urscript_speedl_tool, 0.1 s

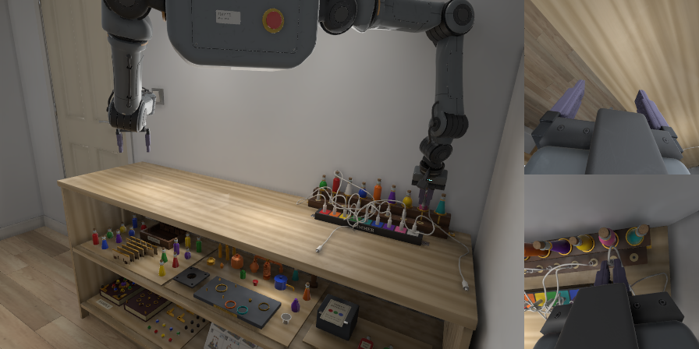R 564 361 1004, 18 92 35, 88 1 -48, 10. L -511 273 1264, 0 100 0, 98 0 21, 94. Base. Camera 479, 1 28 96, 100 -3 0

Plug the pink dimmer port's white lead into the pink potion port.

speedl(in_tool([-0.096, 0.002, 0.132, -0.04, 0.68, -0.06]), a=5) # right
rq_move(255) # right
speedl(in_tool([0.000, 0.000, 0.000, 0.00, 0.00, 0.00]), a=5) # left
rq_move(0) # left
set_base([0.000, 0.000, 0.00])
